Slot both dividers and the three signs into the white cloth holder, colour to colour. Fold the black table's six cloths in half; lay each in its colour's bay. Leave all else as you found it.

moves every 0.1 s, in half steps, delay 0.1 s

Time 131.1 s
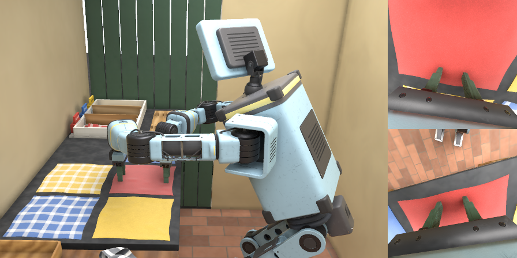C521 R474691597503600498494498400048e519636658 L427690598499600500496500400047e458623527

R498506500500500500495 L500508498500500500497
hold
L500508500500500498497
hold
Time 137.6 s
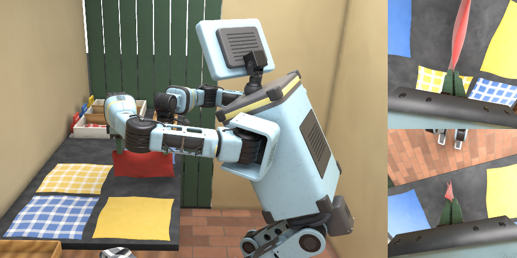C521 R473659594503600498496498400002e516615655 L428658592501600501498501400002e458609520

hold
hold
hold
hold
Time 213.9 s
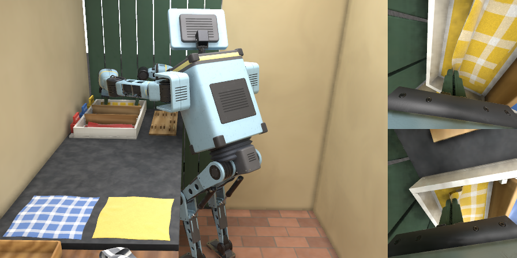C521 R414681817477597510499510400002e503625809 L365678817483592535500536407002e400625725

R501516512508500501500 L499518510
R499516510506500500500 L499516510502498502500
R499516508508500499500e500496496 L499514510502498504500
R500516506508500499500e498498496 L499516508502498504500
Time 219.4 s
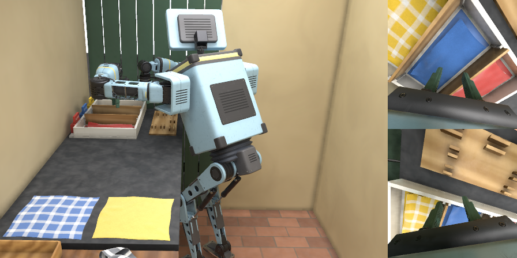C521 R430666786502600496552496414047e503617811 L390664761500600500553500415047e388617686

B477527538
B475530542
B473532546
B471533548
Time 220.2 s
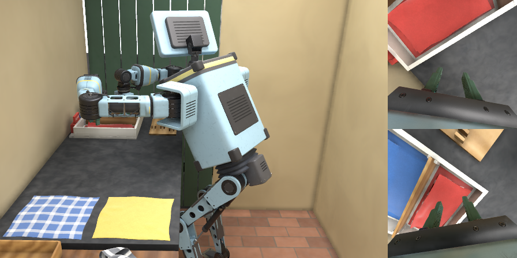C521 R409666720503600497573496431047e474617766 L377664685500600500574500433047e395617615

B474530542
B477526538
B481523533
B485519527
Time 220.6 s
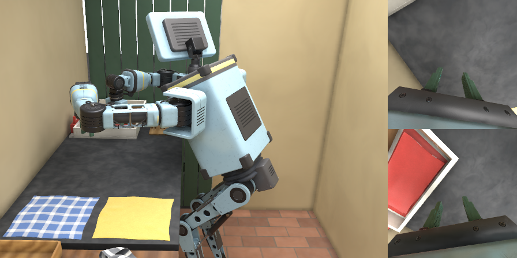C521 R406666688503600498581496441047e464617740 L379664649500600501582501443047e406617580

B489514520
B493508512
B497503505
B500503504
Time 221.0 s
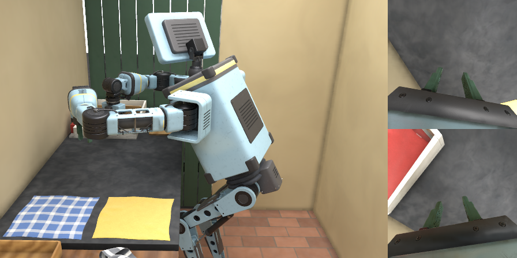C521 R406666675503600498584496445047e460617728 L381664634500600501585501447047e413617564

B502507509
B503512516
B504518522
B505522528
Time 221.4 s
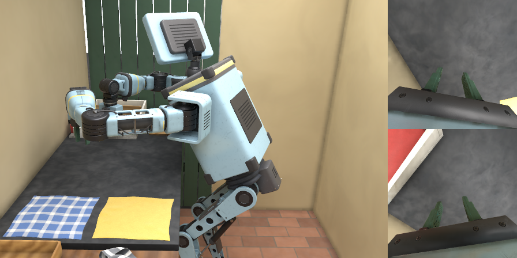C521 R402666668503600498585496448047e456617724 L379664626500600500587500450047e413617559

B505526534
B506529538
B506532542
B506535545
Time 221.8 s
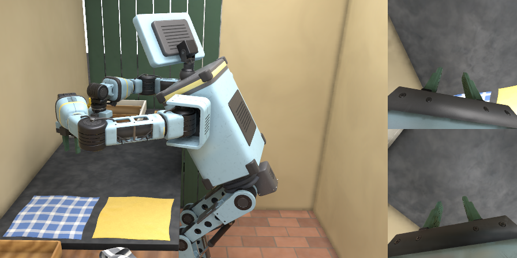C521 R394666644503600498590496458047e442617706 L375664600500600500591500459047e416617538

B507536547
B507537548
B507537548
B507536548
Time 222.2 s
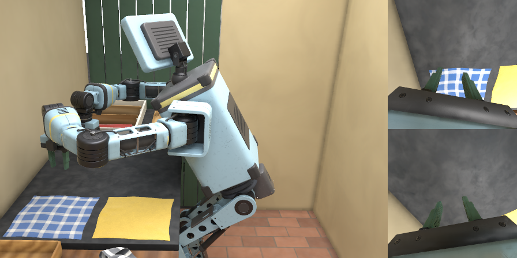C521 R386666610504600499596496471047e426617679 L374664564500600500596500473047e424617509

B507535546
B506533544
B506531540
B506527536
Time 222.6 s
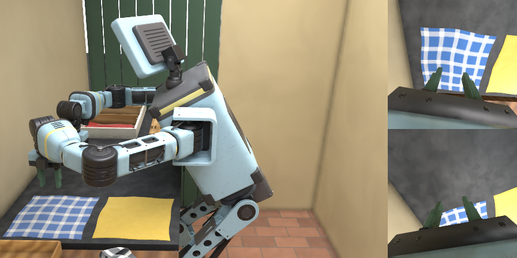C521 R384666577504600499599496485047e413617650 L378664530500600500599500487047e435617482

B505524531
B504520526
B503515520
B502510513
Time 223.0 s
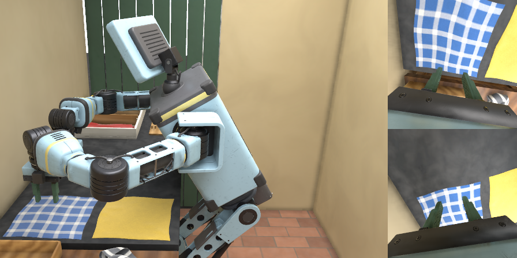C521 R385666555504600500600496494047e407617630 L383664508500600500600500496047e445617464

L500498502500500500500 B501505507
hold
hold
L500500502
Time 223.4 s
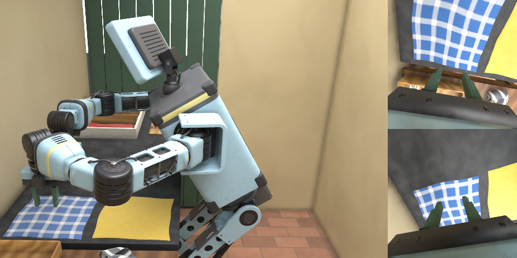C521 R386666551504600500600496495047e406617624 L385664503500600500600500498047e449617459

hold
hold
hold
hold
R498510500 L498510500
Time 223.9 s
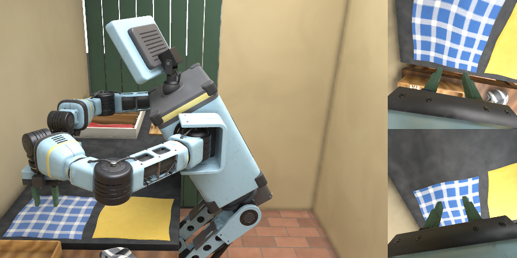C521 R386666551504600500600496495047e406617624 L385664504500600500600500498047e448617459

R494522502 L496522500
R490534501 L492536501
R488544501 L488548501
R488550501500498500500 L488552501
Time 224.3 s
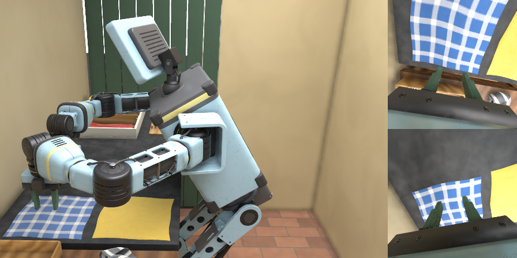C521 R384670552504600500600496495047e406620624 L384668504500600500600500498047e448619460

R486550501 L488552501
R486550501 L488552501
R488548501 L490550501
R492538501 L492540501
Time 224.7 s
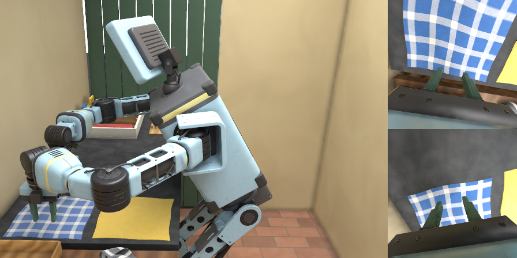C521 R382681552504600500600496496047e406626623 L381680504500600500600500497047e446624461

R498528500 L496528502
R500520500498500500500 L500520502
R500516500 L500518500
R500512500 L500512500
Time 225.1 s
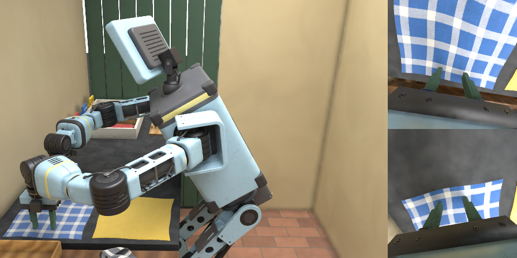C521 R381688552504600500600496496047e407630623 L380687504500600500600500498047e445627462

R500508498 L500508500
hold
hold
hold
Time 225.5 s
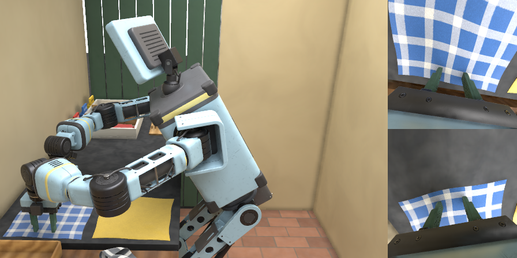C521 R381690552504600499600496496047e407631623 L380689504500600500600500498047e446628463

hold
R500502502
R500506502 L500506500
R498512504 L500510502
R498512502500500502500 L500510502
R498508500 L500510502
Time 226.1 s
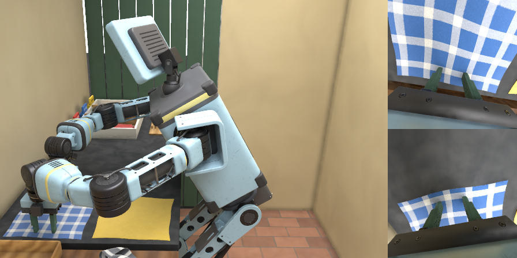C521 R380691553504600499600496496047e407631623 L380690504499600500600501498047e445628463

R498508500
L500508500
L500508500502500498500
hold
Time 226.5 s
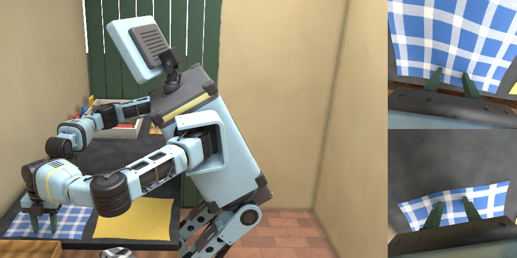C521 R380692553503600499600497496047e407632623 L380690504499600500600501498047e445628463

hold
hold
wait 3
L500508502500500500500
R500506500
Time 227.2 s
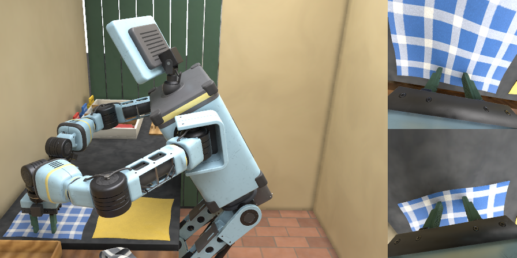C521 R380692553503600499600497496047e407632623 L380690504499600501600501498047e445629463

R500506500500500498496 L500508502500500500496
hold
hold
R500508500 L500508500
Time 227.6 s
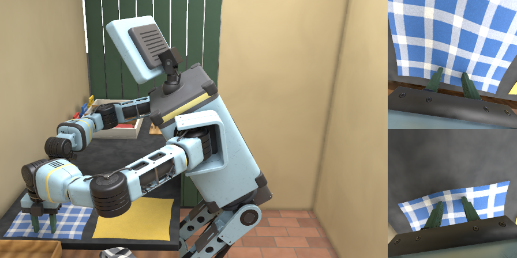C521 R380692553503600499600497496044e407632623 L380690504499600500600501498044e445628463

R500508500500500500495 L500508500502500498494
hold
hold
R498500500500500500500 L498502500
hold
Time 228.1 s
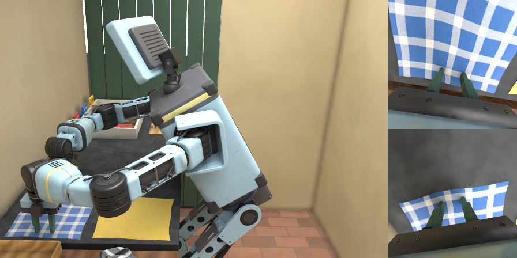C521 R380692553503600499600497496039e407632623 L380690504500600501600500498038e445629463

L500502500
R500502500
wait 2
R500502500
R500504500 L500506500
R500506500
hold
L500508500
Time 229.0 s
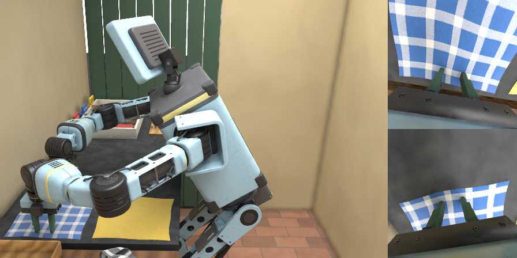C521 R380692553502600499600498496039e407632624 L380690504499600501600501498038e445629463

R500508500
hold
hold
R500506500
hold
hold
R500508500
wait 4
R500506500500500498500
hold
R500508500500500500494 L500508500500500500495
hold
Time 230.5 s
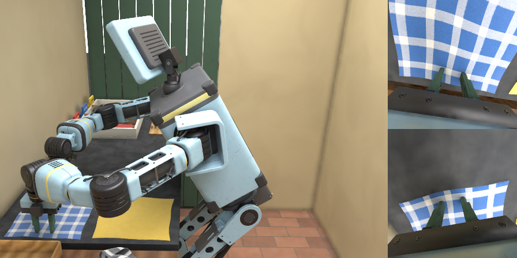C521 R380692553503600499600497496038e407632623 L380690504499600501600501498037e445629463

hold
R500506500
R500506500500500498495 L500506500500500498494
hold
R500508500500500500495 L500508500500500500495
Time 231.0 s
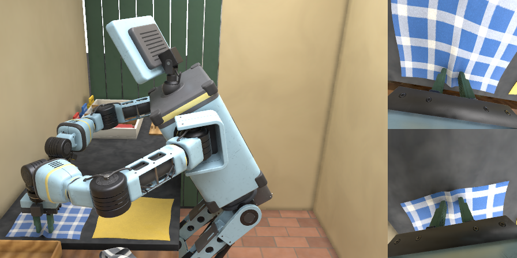C521 R380692553503600499600497496029e407632623 L380690504500600500600500498028e445629463

hold
R502508500500500498494 L502508498500500498495
hold
R500506500500500500495 L500508498500500500495
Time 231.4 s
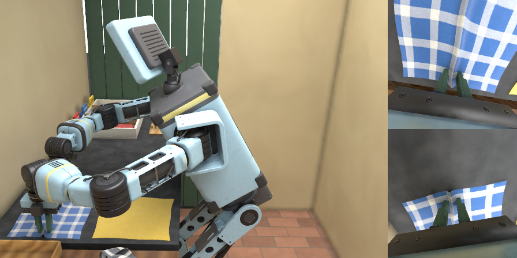C521 R380692553503600499600497496020e407632623 L380690504499600500600501498020e445629463

hold
R500508500500500498492 L502506498500500498492
R500508500500500498492 L500508500500500498492
hold
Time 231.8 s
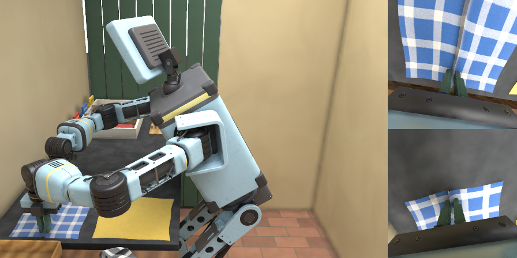C521 R380692553503600499600497496006e407632623 L380690504499600500600501498006e445629463

R500506500500500500495 L500508500500500500495
hold
R500508500
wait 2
R500506500
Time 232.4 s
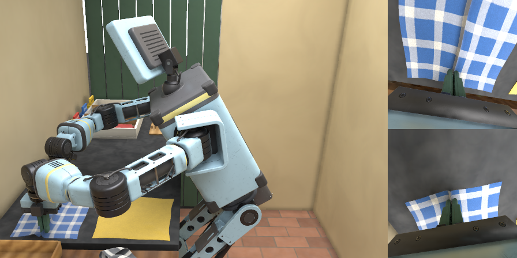C521 R380692553503600499600497496002e407632623 L380690504499600500600501498002e445629463

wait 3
R500502500 L500502500
R500494500 L500494500
R500484500 L500484500502500500500
R500474500 L500474500
R498470500 L500470500
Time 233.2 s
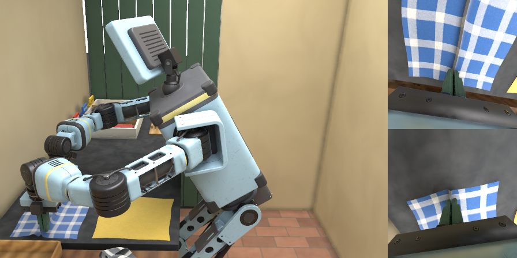C521 R380689552503600499600497496002e407631624 L380688504499600501600501498002e446628462

R498470500 L500470500
R500470500 L500470500
R500468500 L500468500
R498460500502500500500 L500460500
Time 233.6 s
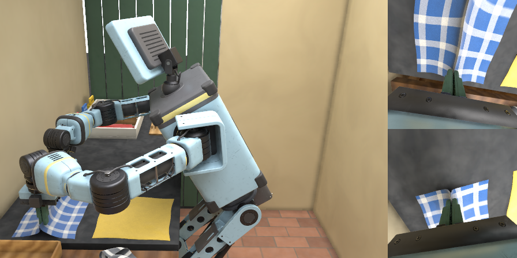C521 R380682552503600499600497496002e406628624 L380681504499600501600501498002e446625462

R498454500 L500452500
R500452500 L500450500
R500452500 L500452500
R502454498500502500500e500470500 L496454498500502500500
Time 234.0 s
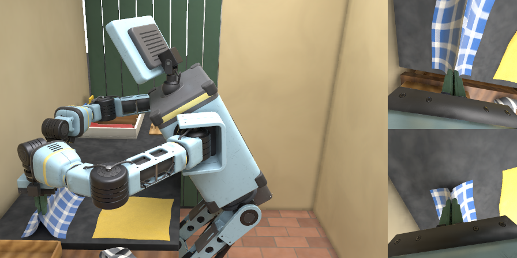C521 R379672552503600500600497496002e406623623 L380671504499600501600501498002e446622462

R507458492500506500500 L492458495500506500500
R513470489498514500500 L490470493498514500500
R515480485496522502500 L487480491496522502500
R517484483496526502500 L483484489496526502500
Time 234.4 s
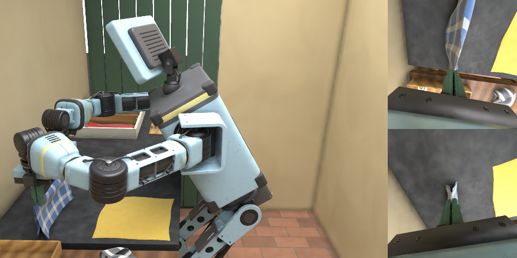C521 R381664550503600498599497489002e406618622 L378663503499600500599501490002e445618462

R521486479496526502500 L483486489496526502500
R521488479494526502500 L483486489496524502500
R521486479494526502500 L483488489496526502500
R522486477496526502500 L481488491496526502500
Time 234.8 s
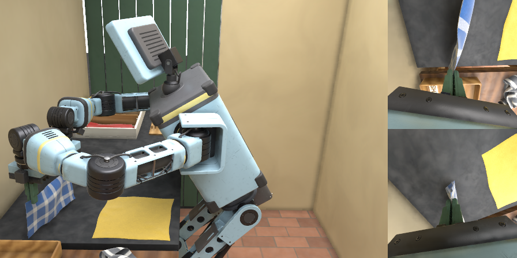C521 R386661546501600495595498469002e407617621 L375660501497600497596502471002e443616464

R522486475496526502500 L482488493498526502500
R520488475496524504500 L484486493498526502500
R518486475494524504500e505488488 L484486493496526504500
R518486473494526502500e507488486 L484486495496526504500
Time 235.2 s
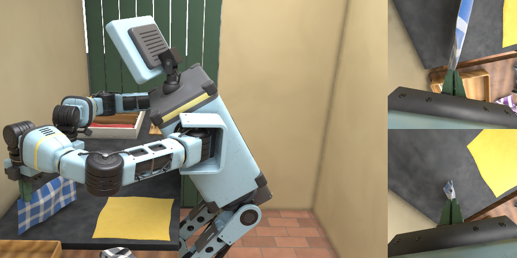C521 R390658541497600492587499452002e408616619 L371657499495600496588502453002e441615466

R520486473494526502500e507492482 L484488497496524502500
R518490475496524502500e507494484 L486490495496522500500
R514490479496520502500 L488490495498520502500
R509492485498514500500 L490492497498514502500
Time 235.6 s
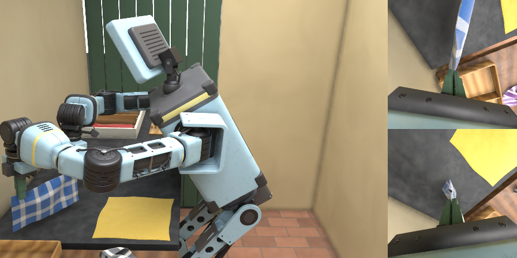C521 R394655535495599490577498436002e409614615 L368654498493600494578501438002e440613467

R507492490498508500500 L492494497498508502500
L496498500498504500500
R502500498500502502500 L500500500500502500500
hold
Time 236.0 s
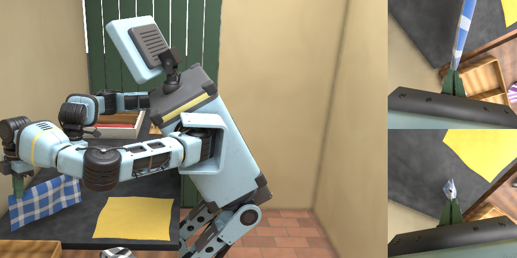C521 R395654533494599489573497432002e410613613 L366653498492599493574501433002e439612468

R500500500500500500500
hold
hold
hold
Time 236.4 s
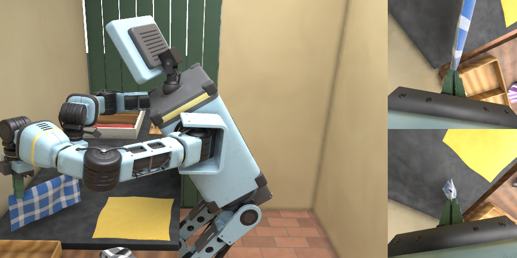C521 R395654533493599489573497432002e410613613 L366653498492599493574502433002e440612468

hold
hold
hold
hold
hold
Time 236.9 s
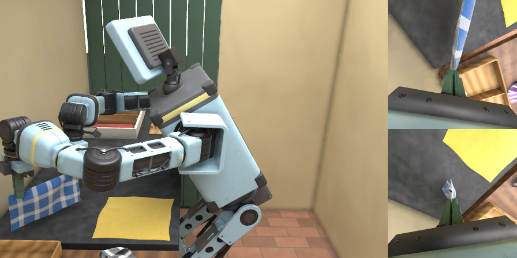C521 R395654533493599489573497432002e410613613 L366653498492599493574502433002e440612468

hold
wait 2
B498497493
B494491479
B489484462
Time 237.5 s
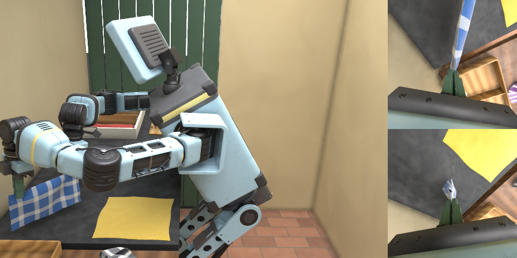C521 R395654534493599489573497431002e410613614 L366653499492599494574502433002e439612469

B484479449
B481475439
B479473433
B479472431
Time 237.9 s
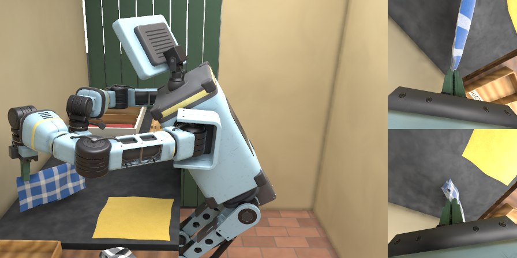C521 R393654561492599490562497421002e421613638 L360653530491599495563501423002e428612490

B480473433
B482476440
B485480450
B489485463
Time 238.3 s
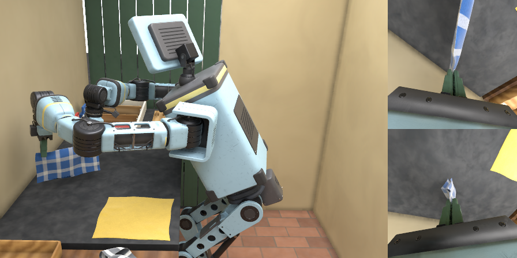C521 R398654598490599492545497411002e440613668 L359653575490599496546501411002e417612521

B493491478
B498496490
B504495489
B509488476
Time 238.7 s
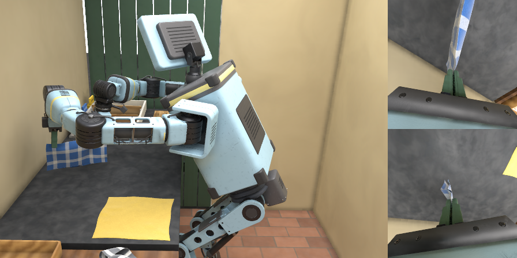C521 R403654612489599493538497407002e449613678 L362653592490599497539501408002e415612534

B513480459
B516473447
B518468438
B519466434
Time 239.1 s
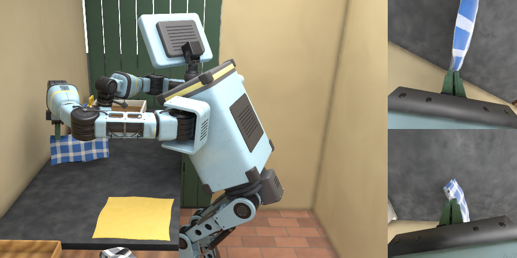C521 R400654635489599494527498404002e455613696 L358653619490599499529502404002e405612556

B519467433
B518468437
B516471443
B514477453
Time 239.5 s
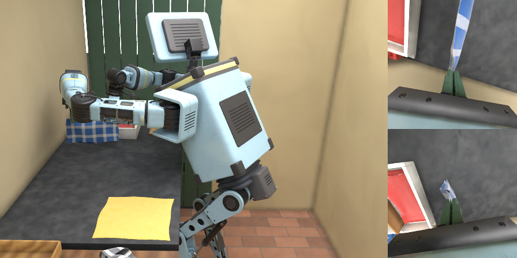C521 R404654677488599496507497400002e470613726 L359653670490599500509501400002e393612599

B510484466
B506491481
B502496494
B504496500
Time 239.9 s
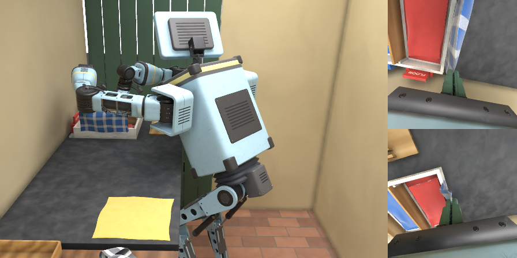C521 R410654700487599497497497400002e481613741 L365653698489599501498501400002e390612623

B509490501
B515483500
B519477500
B523472500
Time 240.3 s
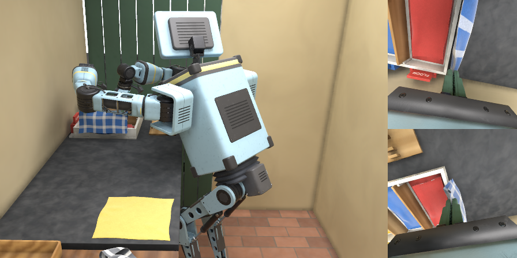C521 R410654704488599498497498400002e480613746 L365653702490599502499502400002e390612628

B526469500
B528467500
B529465500
B530465500
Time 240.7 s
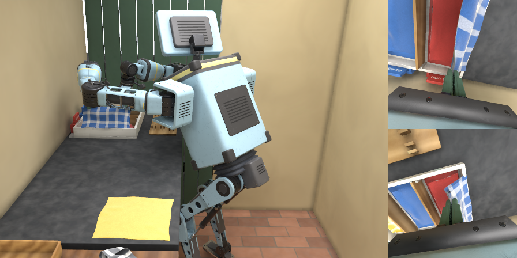C521 R411654722487599498497497400002e481613763 L365653719490599502499502400002e391612645

B529466500
B527468500
B525470500
B522474500
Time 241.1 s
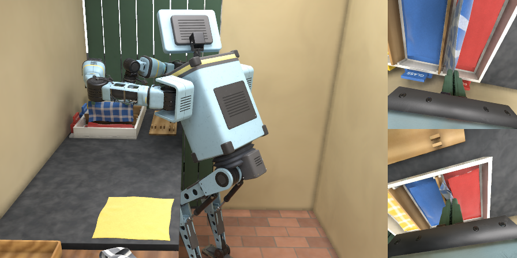C521 R411654742488599498497497400002e482613783 L366653739490599502499501400002e391612665

B517479500
B513485500
B508490500
hold
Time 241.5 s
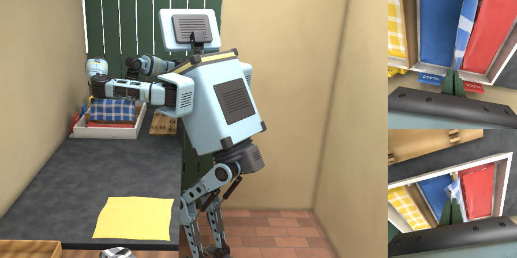C521 R412654754487599498497497400002e482613795 L366653752490599501499501400002e392612677

hold
hold
hold
hold
